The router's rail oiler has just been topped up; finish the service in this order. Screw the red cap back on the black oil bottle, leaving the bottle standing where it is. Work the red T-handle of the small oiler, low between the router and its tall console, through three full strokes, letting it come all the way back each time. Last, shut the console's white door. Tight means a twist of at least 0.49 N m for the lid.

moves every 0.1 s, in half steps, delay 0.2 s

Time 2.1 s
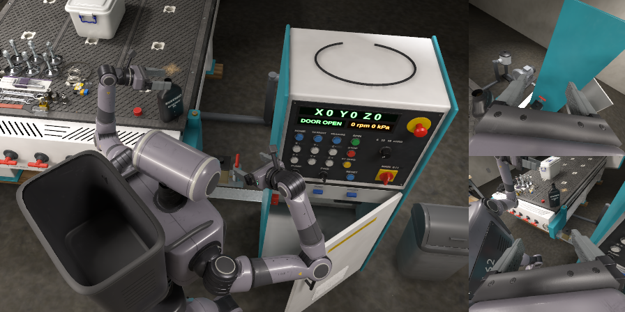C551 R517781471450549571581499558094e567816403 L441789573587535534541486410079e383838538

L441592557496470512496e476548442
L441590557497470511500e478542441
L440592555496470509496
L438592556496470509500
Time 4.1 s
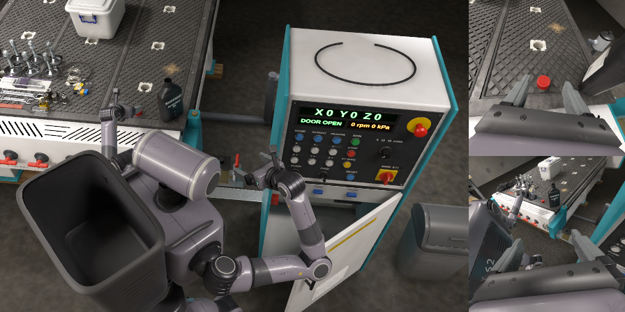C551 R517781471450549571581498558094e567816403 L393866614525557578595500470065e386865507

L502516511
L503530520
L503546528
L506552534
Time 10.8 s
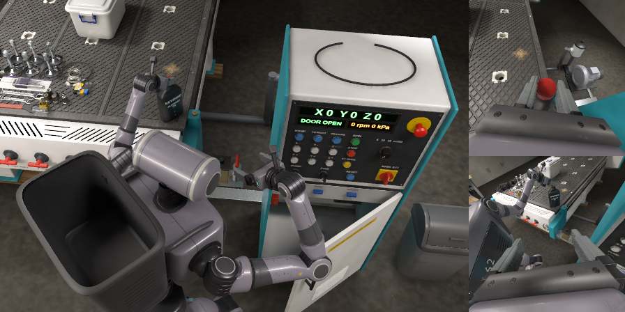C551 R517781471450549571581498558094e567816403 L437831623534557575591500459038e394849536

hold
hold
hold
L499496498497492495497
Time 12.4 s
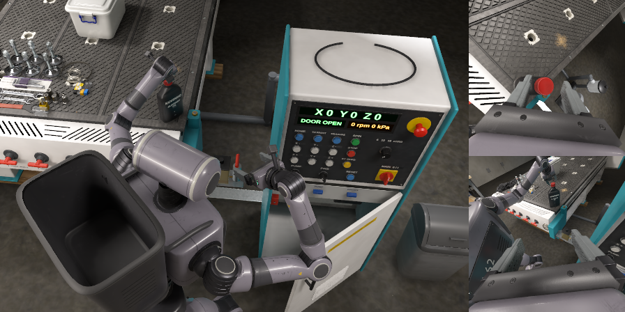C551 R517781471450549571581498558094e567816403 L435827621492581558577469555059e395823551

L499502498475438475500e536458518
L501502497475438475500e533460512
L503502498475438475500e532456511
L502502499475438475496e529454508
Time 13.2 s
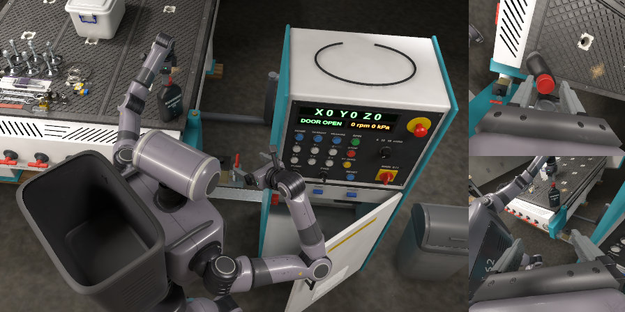C551 R517781471450549571581498558094e567816403 L435827621493599508484491598052e412802558

hold
L501502502499496498500
L501500502
hold
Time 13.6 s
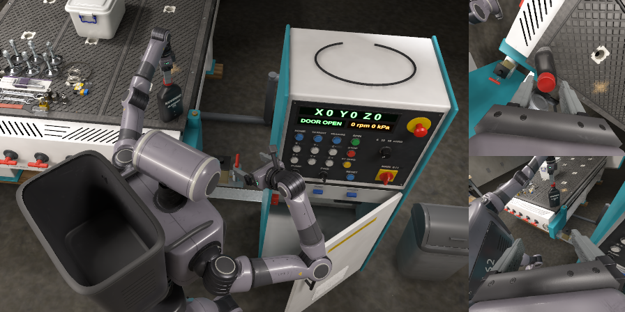C551 R517781471450549571581498558094e567816403 L436827621500600500465500594052e413799558

L500500500500502500475
hold
L500500500
hold
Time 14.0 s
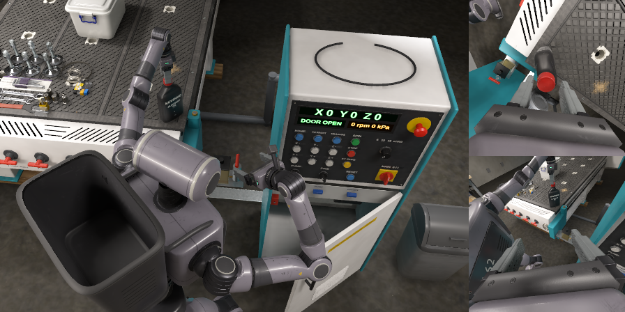C551 R517781471450549571581498558094e567816403 L436827621500600500465500594052e414799558

hold
hold
L503504501
L505512501
L505518501500510500500
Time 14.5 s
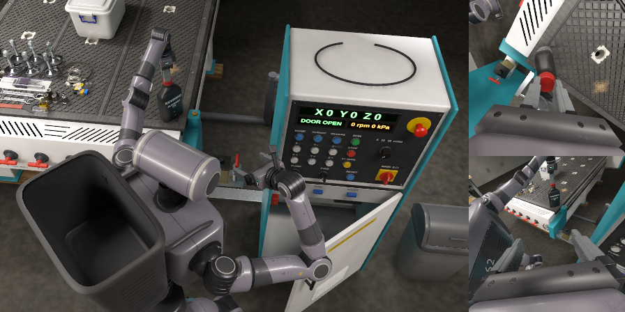C551 R517781471450549571581498558094e567816403 L436827621500600500465500594027e414799558

L504520502499530503500
L501524502499558503500
L500526504497584502500
L499528505496598500500
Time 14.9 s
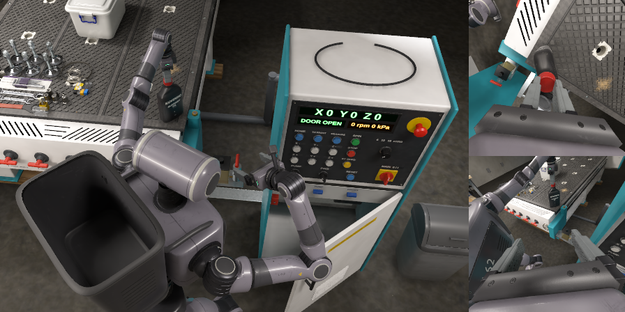C551 R517781471450548572581498558094e567816403 L437829621500600500474500597027e414799558

L499528503497604502500
L499528503497606502500
L498528504497606502500
L497528502497604502500
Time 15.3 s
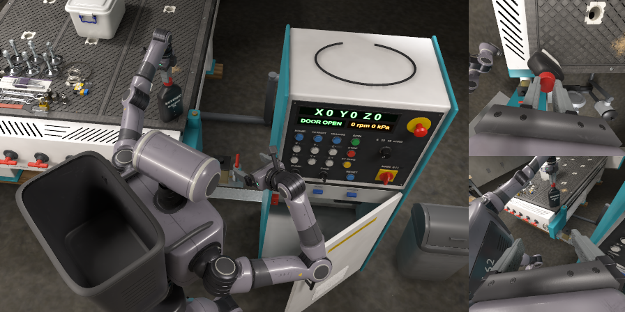C551 R517781470450548572581498558094e567816402 L437829621499600500539500592027e414798558

L497528502497604502500
L495530503497606502500
L495530503497606502500
L494530501495604503500
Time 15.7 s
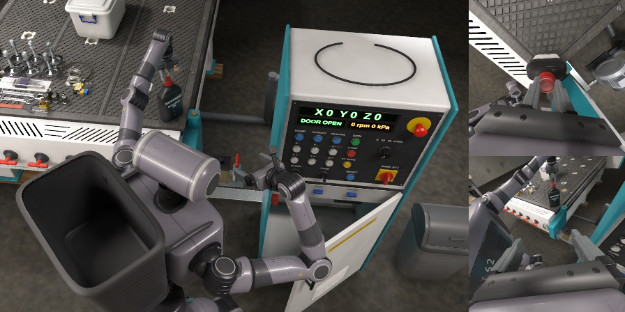C551 R517781471450548572581498558094e567816402 L437829621499600501592500539027e413798558

L494530501495604503500
L494530501495604503500
L492528502497604502500
L492528502497604502500
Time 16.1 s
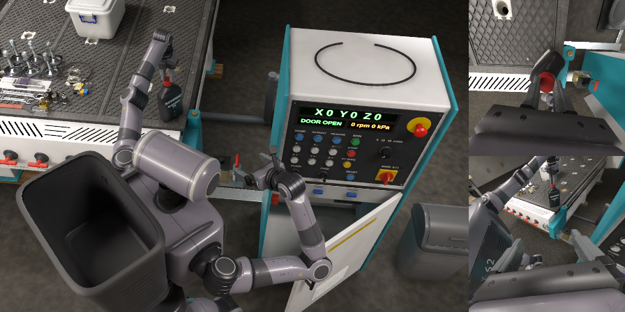C551 R517781471450548572581498558094e567816403 L437829622500600501590501456027e412797558

L493528500495604503500
L493528500495604503500
L494528501497606502500
L492528502497606502500
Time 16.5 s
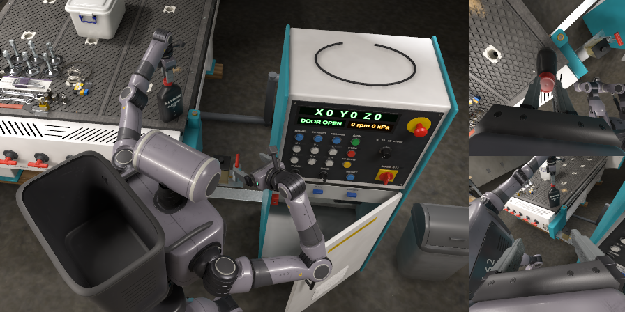C551 R517781471450548572581498558094e567816403 L438829621500600501543500410027e412796557

L492528502497604502500
L492528502497592502500
L493528504497572502500
L493530504497546502500
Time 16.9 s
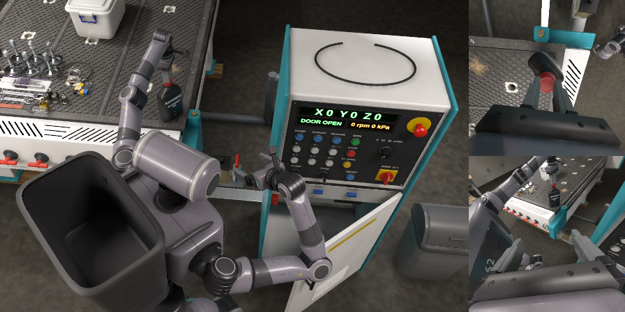C551 R517781470450548572581498558094e567816403 L438829621500600500469500405027e412796557

L494532506498522504500
hold
L493534507
hold
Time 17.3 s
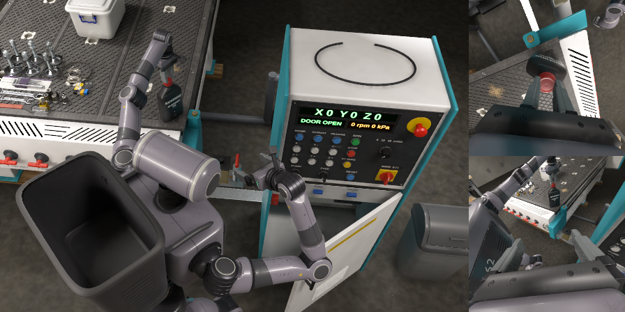C551 R517781470450548572581498558094e567816403 L437829621499600500436499423027e412796557

hold
L491536505497506502500
L490538506497514502500
L490540506498526504500
L490542506498532504500
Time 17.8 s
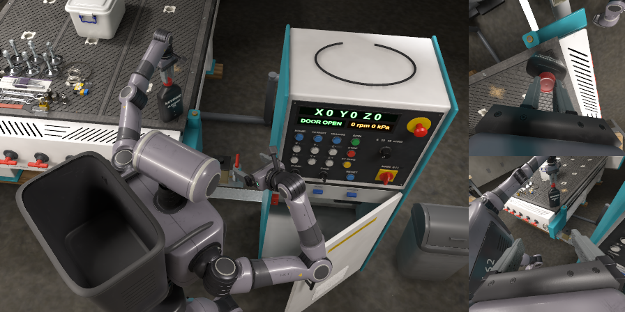C551 R517781470450548572581498558094e567816403 L437829621500600500435500424027e412796557

L490544506497528502500
L490544506495522503500
hold
L491544508498506504500
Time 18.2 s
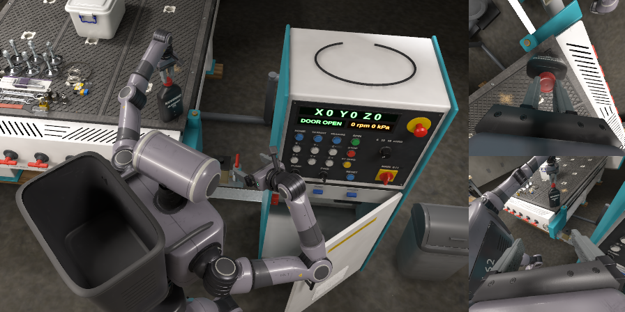C551 R517781470450548572581498558094e567816403 L437829621500600500421500438027e411796557

hold
hold
L491546508496510505500
L490548506496518505500
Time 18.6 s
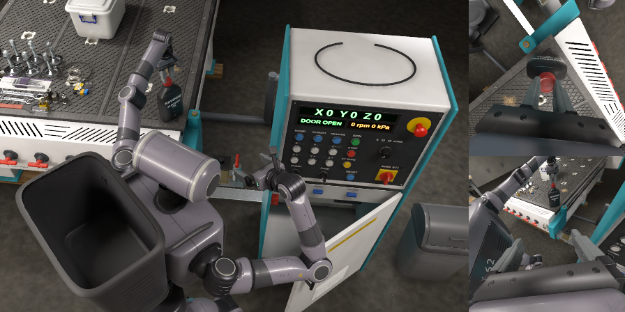C551 R517781470450548572581498558094e567816403 L437829621500600500418500442027e411796557

L490548506495528503500
L491550508495536503500
L491550508496540505500
L493550507496540505500
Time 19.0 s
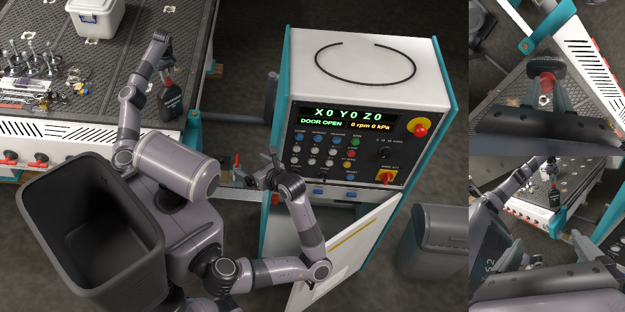C551 R517781470450548572581498558094e567816403 L437829621500600500413500451027e411796557

L493550507495534503500
L493550507495526503500
L493550507496516505500
hold
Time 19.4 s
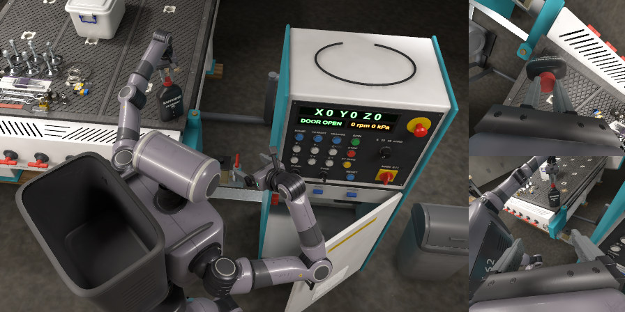C551 R517781470450548572581498558094e567816403 L437829621500600500403500474027e411796557

hold
R510512501497502499486 L494536506497504502500
R523524491497504499473 L496522505498504501500
R541542475497508499500 L498508504500504500500
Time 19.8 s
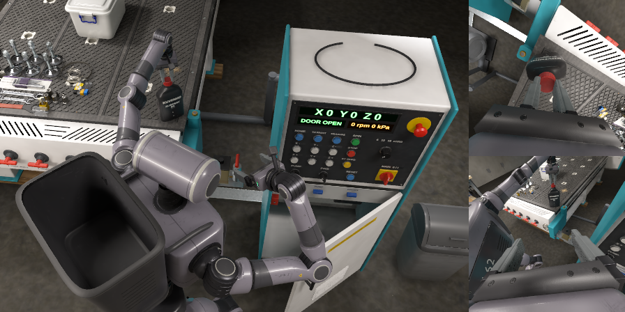C551 R517781470450548572581498558094e567816403 L437829621499600500402499479027e411796557

R556554461497510499470 L499494503499504498500
R566564448497512499500 L503484501
R569568444496512500487e477558404 L510478494501500497500
R568570442496512500500 L525478483500490488500
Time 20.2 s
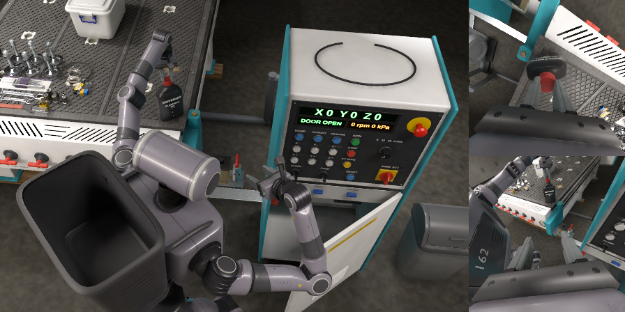C551 R525788465454550573584499554053e567823391 L437829621500600500402500481027e410795557

R569570444496512498486 L542480472496478479500
R571570443496512498500 L560488461494466466500
R571570443496512500486e450540423 L576496451493458455500
R571572443496514500500e447540436 L583502447493454450500
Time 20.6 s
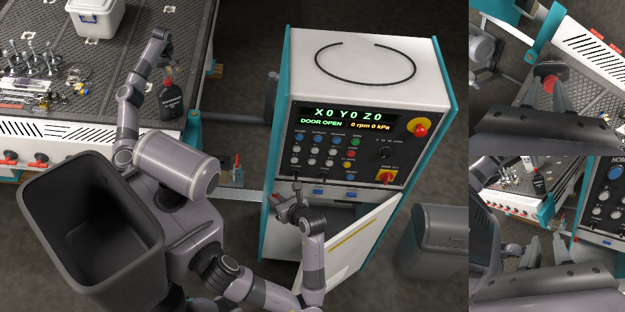C551 R540803452461551576589499546026e560835370 L442824618508600499404508474027e408795557

R571572443495514499488e447536448 L586504445490454450523
R571570443495514499500 L584514446486454450500
R570570446495512499500 L580530447482456452540
R569574451497512499500 L575556447476460456540
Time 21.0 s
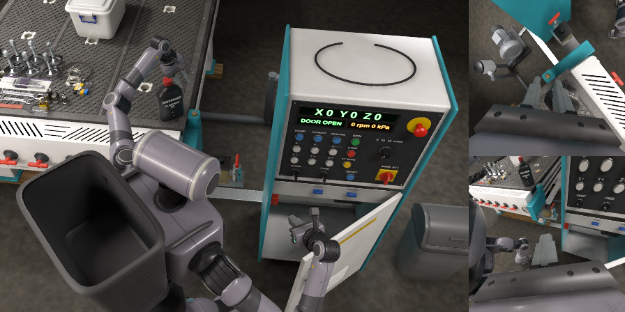C551 R555817440468553578593500537000e549843356 L459824607541591502424535445027e394803554

R568578458497512499500 L574578448468466459540
R566582469496512500500 L571594452463468462540
R562586479495512499500 L568600454462470465527
R558588483497510499500 L562602455466474471500
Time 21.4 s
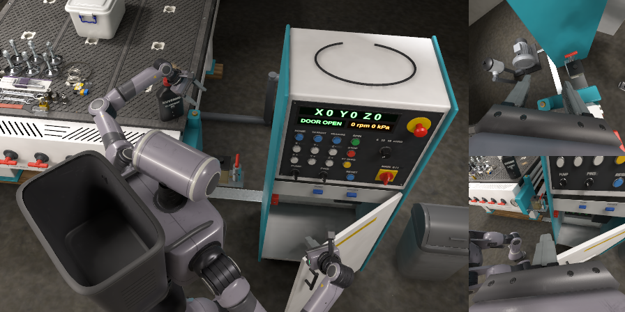C551 R569833429476555580596500529000e540849350 L475835595566575502457541420067e382806549

R559586485497510499500e485520509 L558604457470478481500
R559588485497510499500e489518513 L553606460477484493500
R559586485496512498500e494512513 L549604461480490503500
R557584486496510498500 L544602461484492508500
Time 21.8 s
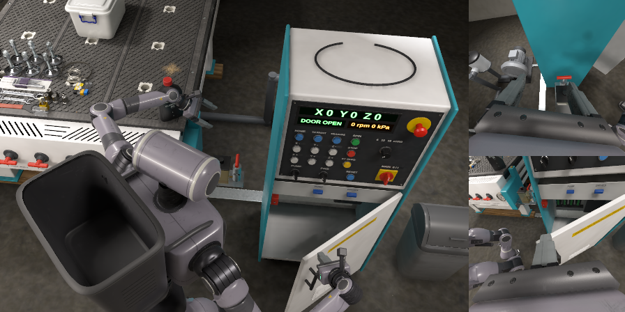C551 R582851425482557580598501522000e535852350 L488856585580560499481524405094e382812549

R551576488497510499500 L545604463485492509500
R539560490497508499500 L544600464485494509500
R526538493 L539590467485494509500
R514518496 L529570475488496507500
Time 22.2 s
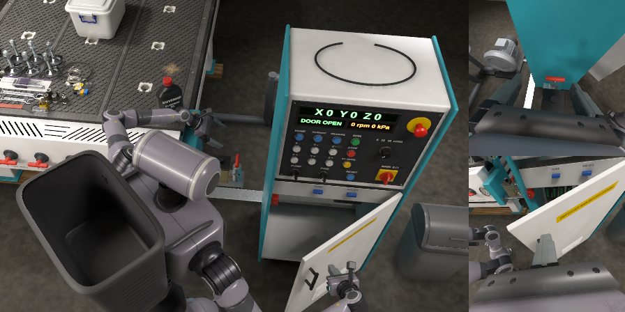C551 R595870422489559580599500514000e535854353 L499881575577564496488508401094e394825550

R504506500500502500500 L520544483493496504500
L509522492
L502506499
hold
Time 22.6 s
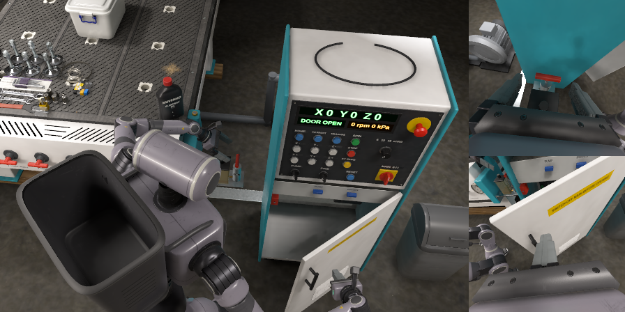C551 R598874421490559580599500512000e536854354 L505893570574567493490501400094e400830550

hold
hold
L508514498
L518530496
L528544492498502501500
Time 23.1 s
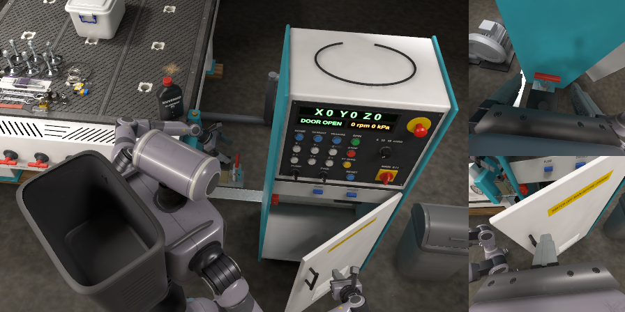C551 R598874421490559580599500512000e536855354 L505894570574567494491501400094e401831549

L531550493500502500493
L534546494500500500500
L533538496500500500492
L527526498
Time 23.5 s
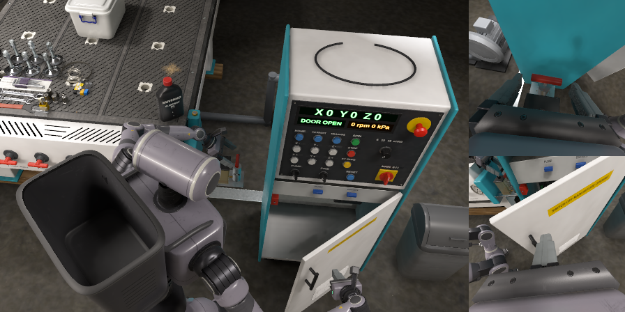C551 R598874421490559580599500512000e536855354 L510902569574567492490500401094e407837548

L520520497
L512510500
hold
hold
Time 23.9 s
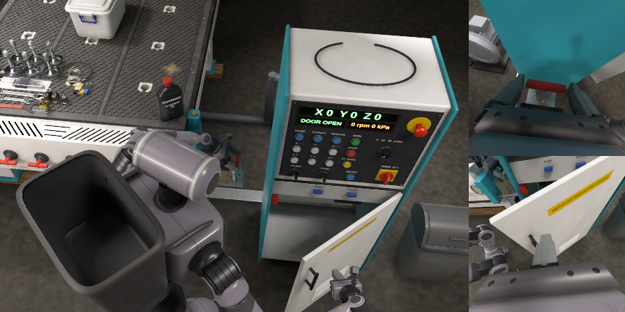C551 R598874421490559580599500512000e536855354 L516908568574567492490500401086e415841546

L497502499500500500460
L500502500500500500460
L500500500500500500460
hold
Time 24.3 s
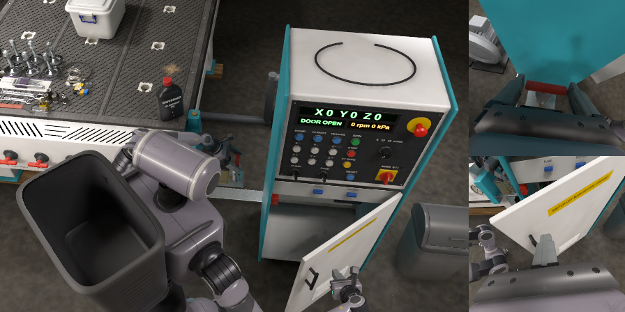C551 R598874421490559580599500512000e536855354 L517909568574567492490500401086e415842545

L500500500500500500460
L499500498500500500490
L499500498500500500490
L499500498500500500490
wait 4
L499476498
L499452498
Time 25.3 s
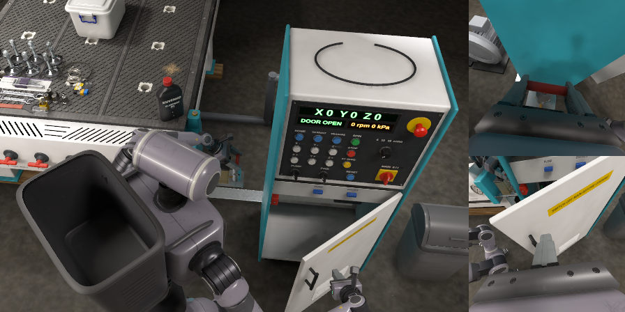C551 R598874421490559580599500512000e536855354 L517909568574567493490500401070e416842545

L499434498
L499432498
L499448498
hold
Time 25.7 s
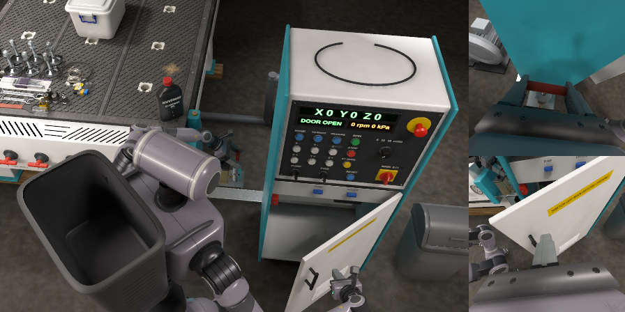C551 R598874421490559580599500512000e536855354 L517902568574567493490500400070e413838548

hold
L501498497
L501526497
L499546498
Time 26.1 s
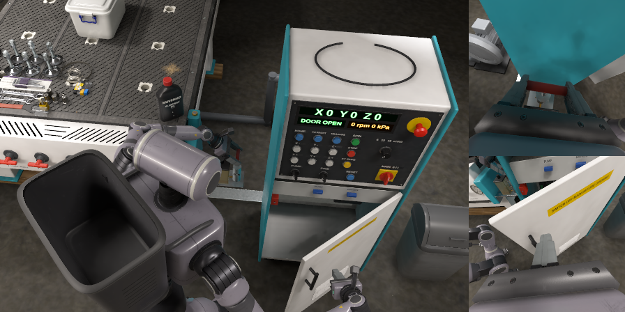C551 R598874421490559580599500512000e536855354 L517901568573568493490500401070e413837548

L499546498
L499528498
L499510498
hold
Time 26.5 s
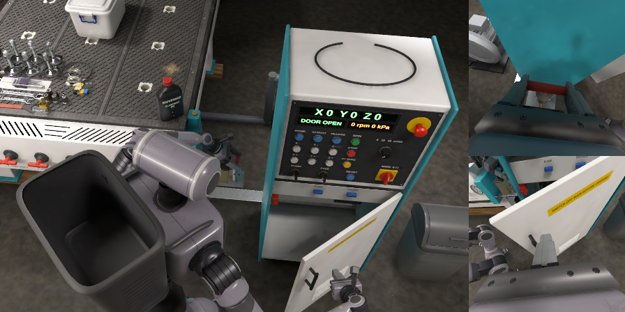C551 R598874421490559580599500512000e536854354 L517909568574567492490500401070e416842545

R500500500
L499504498
L499482498
L499454498
L499432498
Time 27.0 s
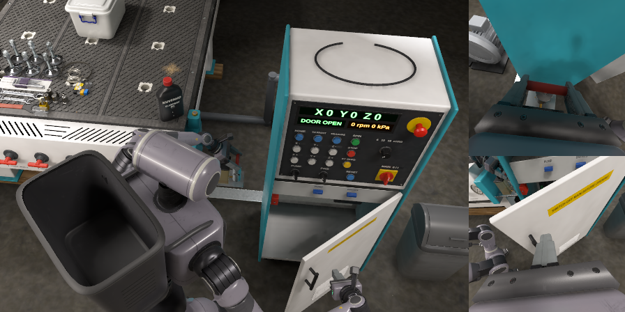C551 R598874421490559580599500512000e536855354 L517909568574567492490500401070e416842545

L501428497
L501448497
L501466497
hold
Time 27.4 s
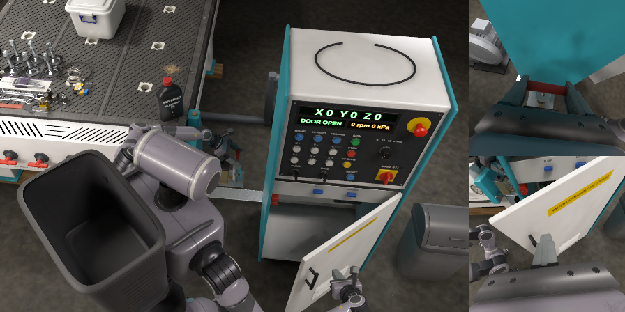C551 R598874421490559580599500512000e536855354 L517900568573568492490500401070e413837548

hold
L501498497
L501526497
L501544497
L499546498
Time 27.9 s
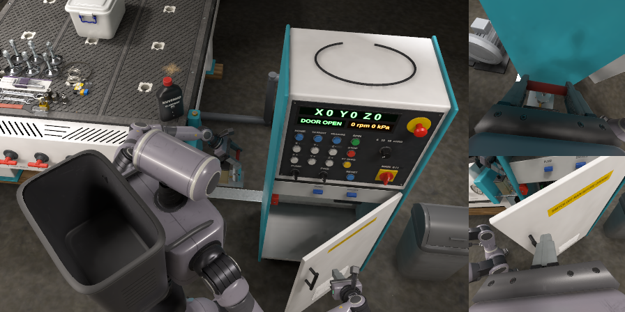C551 R598873421490559580599500512000e536854354 L517902568573568492490500401070e413837548

L499528498
hold
L499508498
hold
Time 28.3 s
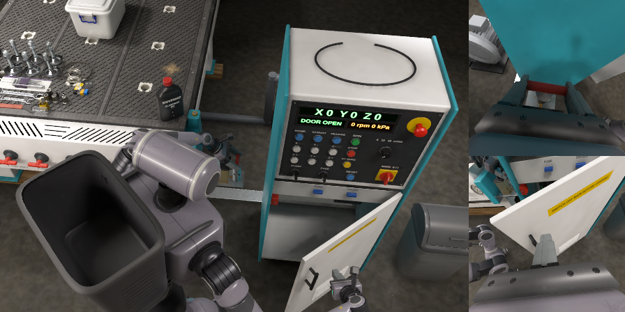C551 R598874421490559580599500512000e536854354 L517909568574567492489499401070e416842545

L499504498
L499480498
L499454498
L501432497
L501430497
L501448497
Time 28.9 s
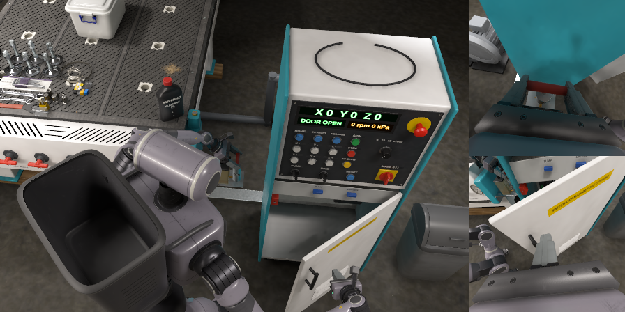C551 R598874421490559580599500512000e536855354 L517906568574567492490500401070e414840547

hold
L501472497
hold
L501476497
L501498497
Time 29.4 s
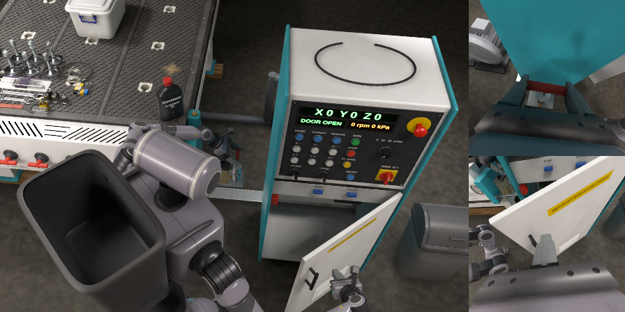C551 R598874421490559580599500512000e536855354 L517900568573568492490500401070e412836549

L501526497
L501544497
L501546497
L501528497
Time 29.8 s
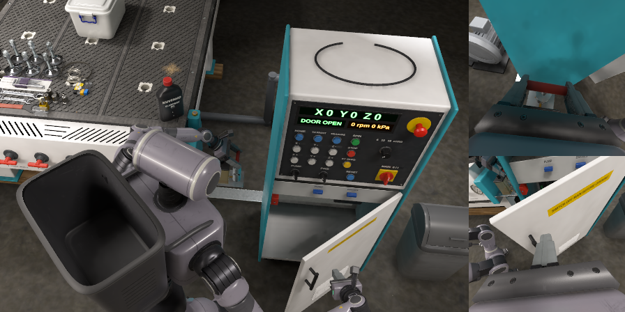C551 R598874421490559580599500512000e536854354 L517905568573567492490499401070e414838547

L499510498
hold
hold
R492508510 L499510498503498501524
R483518522500502500500
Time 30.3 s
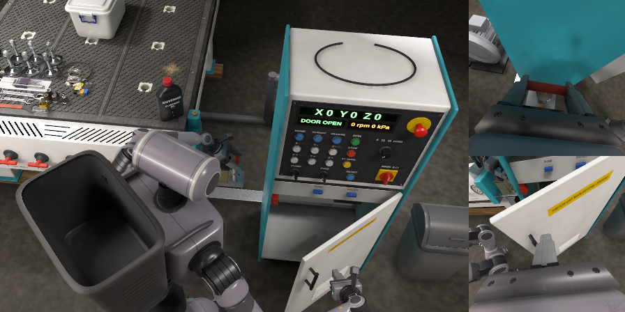C551 R598874421490559580599500512000e536854354 L517909568574567492489499401070e416842545

R467530539500504500500
R457536552503506501500e458536516
R448536565504508500500 L502504499502498499500
R446528573504510500500 L501496502
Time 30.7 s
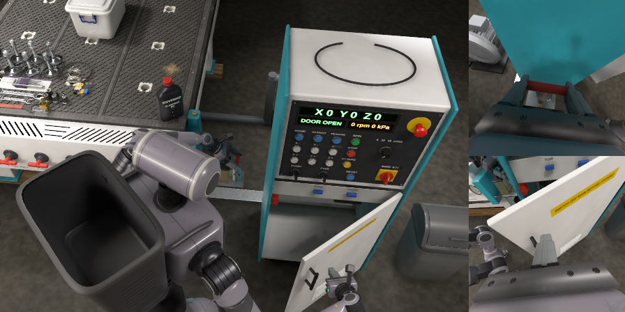C551 R594877425491559580599500511000e533857354 L516909568574567492489499401081e416842545

R447518579504510500500 L495490503
R446510584505508501500e464528534 L486480504
R451502589504508500500e468528540 L476464503
R455498591504510500500e474524546 L467450504
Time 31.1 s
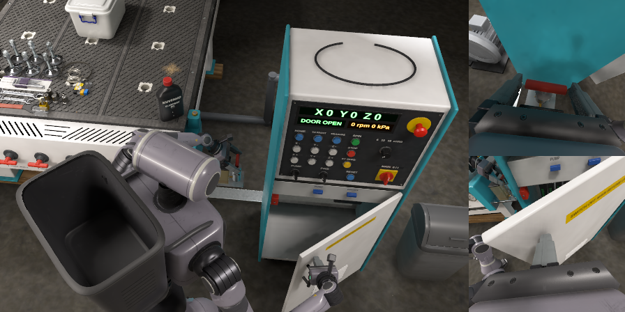C551 R583884440497557582600500504000e523865359 L516909568574567493490500400094e415842545

R460498592504510500500e479522550 L460442503
R466498594504508500500e481520556 L458440504
R468498594504508500500e482516563 L459438502
R474498596505508501500e484514566 L460438503
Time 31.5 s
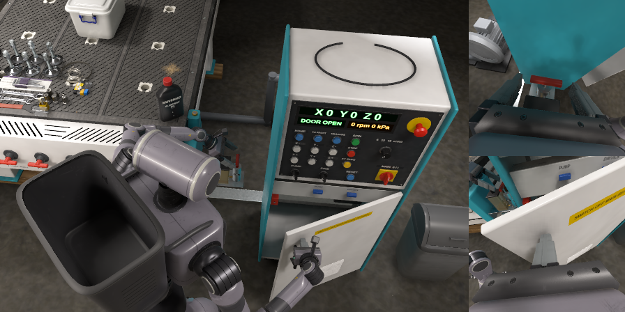C551 R572884462503554584600500497000e516871372 L508898569574567493490500400094e403833549

R480500590505508501500e487510567 L460440503
R484500585504508500500 L464446503
R489498577503508498500 L473458502
R493498570503506498500 L482472502
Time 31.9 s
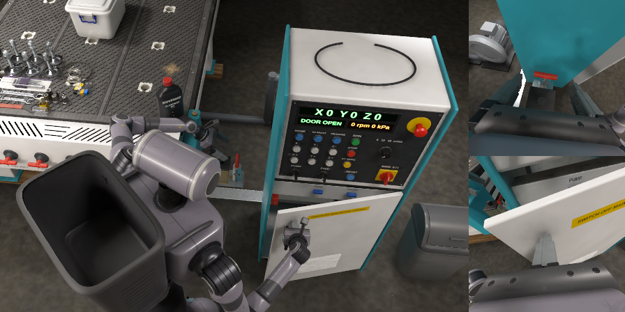C551 R568884480507551586600500491000e514873383 L501887570574567493490500400094e395826550

R495500561503506501500 L491488501
R497500553503506501500
R499500545
R501500539502504499500
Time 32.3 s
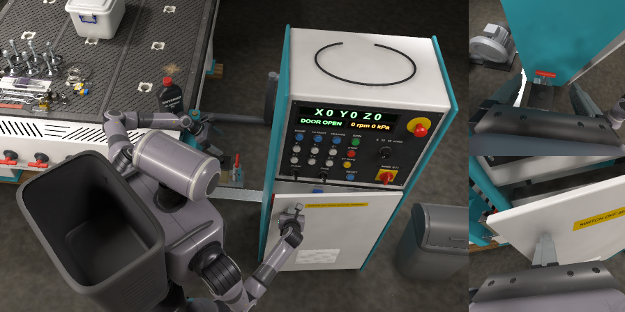C551 R566884497512549586599500486000e513873397 L496880570574567493490500400094e390822550

R501500537502504499500
R499500533
R501500525502502499500
R500500516
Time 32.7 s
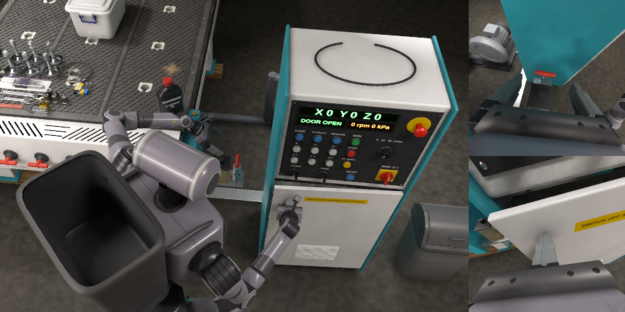C551 R566884504515548586599500483000e513872402 L496880570574567493490500400094e390822550

R501500509
hold
hold
hold
